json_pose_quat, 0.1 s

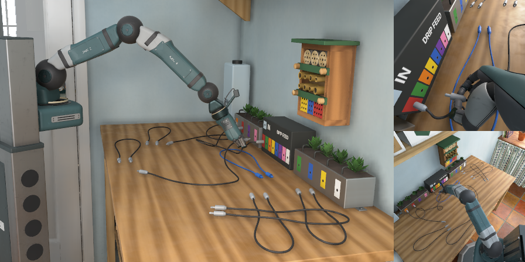R 568 -508 49, 76 6 -65, -42 -72 -56, 1, tips 17 35 106, 19 57 107, 6 45 63. Base. Camera -735 -1617 479, 67 71 -22, 73 -69 2
{"arm": {"position": [0.568, -0.508, 0.049], "rotation": [0.182, -0.846, 0.331, -0.376], "gripper": 0.001, "thumb": [0.017, 0.035, 0.106], "index": [0.019, 0.057, 0.107], "middle": [0.006, 0.045, 0.063]}, "base": [0.000, 0.000, 0.000]}

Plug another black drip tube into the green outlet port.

{"arm": {"position": [0.598, -0.519, 0.039], "rotation": [0.192, -0.845, 0.336, -0.370], "gripper": 0.000, "thumb": [0.018, 0.044, 0.101], "index": [0.020, 0.048, 0.103]}}
